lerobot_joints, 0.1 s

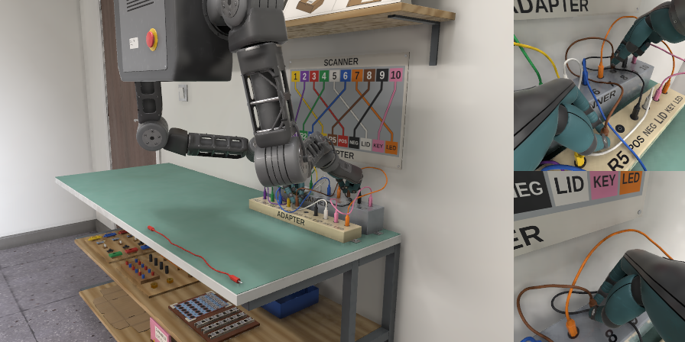R joints 3 12 -34 96 -28 -60 106, 537 -103 111, 43 37 -82, 65 -76 0, 0, tips 15 37 124, 16 57 126, 7 45 63, -10 43 56. L joints 2 18 -28 90 53 -47 -2, 436 30 67, -24 -52 -82, -91 41 1, 0, tips 15 -37 125, 16 -57 126, 7 -45 63, -10 -43 56. Torso joints 527. Base. Camera -510 -971 444, 60 77 -20, 79 -61 0
{"right_j1.pos": 2.8, "right_j2.pos": 11.9, "right_j3.pos": -34.0, "right_j4.pos": 96.3, "right_j5.pos": -27.8, "right_j6.pos": -60.4, "right_j7.pos": 106.2, "right_grip.pos": 0, "right_thumb_x.pos": 15.2, "right_thumb_y.pos": 36.9, "right_thumb_z.pos": 124.3, "right_index_x.pos": 16.2, "right_index_y.pos": 57.3, "right_index_z.pos": 125.6, "right_middle_x.pos": 6.8, "right_middle_y.pos": 45.3, "right_middle_z.pos": 63.2, "right_ring_x.pos": -9.9, "right_ring_y.pos": 42.9, "right_ring_z.pos": 55.9, "left_j1.pos": 2.1, "left_j2.pos": 17.5, "left_j3.pos": -27.8, "left_j4.pos": 89.8, "left_j5.pos": 53.2, "left_j6.pos": -47.0, "left_j7.pos": -2.1, "left_grip.pos": 0, "left_thumb_x.pos": 15.1, "left_thumb_y.pos": -36.7, "left_thumb_z.pos": 125.0, "left_index_x.pos": 15.8, "left_index_y.pos": -57.4, "left_index_z.pos": 126.5, "left_middle_x.pos": 6.6, "left_middle_y.pos": -44.8, "left_middle_z.pos": 62.9, "left_ring_x.pos": -10.0, "left_ring_y.pos": -42.9, "left_ring_z.pos": 56.1, "t1.pos": 526.5, "forward.pos": 0.0, "left.pos": 0.0, "turn_left.pos": 0.0}

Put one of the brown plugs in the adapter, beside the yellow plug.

{"right_j1.pos": 2.8, "right_j2.pos": 11.9, "right_j3.pos": -33.9, "right_j4.pos": 96.2, "right_j5.pos": -27.7, "right_j6.pos": -60.3, "right_j7.pos": 106.2, "right_grip.pos": 0, "right_thumb_x.pos": 16.2, "right_thumb_y.pos": 45.9, "right_thumb_z.pos": 121.3, "right_index_x.pos": 17.2, "right_index_y.pos": 48.3, "right_index_z.pos": 122.6, "right_middle_x.pos": 6.8, "right_middle_y.pos": 45.3, "right_middle_z.pos": 63.1, "right_ring_x.pos": -9.9, "right_ring_y.pos": 42.9, "right_ring_z.pos": 55.9, "left_j1.pos": 2.1, "left_j2.pos": 17.5, "left_j3.pos": -27.8, "left_j4.pos": 89.7, "left_j5.pos": 53.2, "left_j6.pos": -47.0, "left_j7.pos": -2.2, "left_grip.pos": 0, "left_thumb_x.pos": 16.5, "left_thumb_y.pos": -56.6, "left_thumb_z.pos": 117.9, "left_index_x.pos": 18.9, "left_index_y.pos": -36.7, "left_index_z.pos": 118.5, "left_middle_x.pos": 6.6, "left_middle_y.pos": -44.9, "left_middle_z.pos": 62.8, "left_ring_x.pos": -10.0, "left_ring_y.pos": -42.9, "left_ring_z.pos": 56.0, "t1.pos": 526.4, "forward.pos": -0.1, "left.pos": -0.1, "turn_left.pos": 0.0}
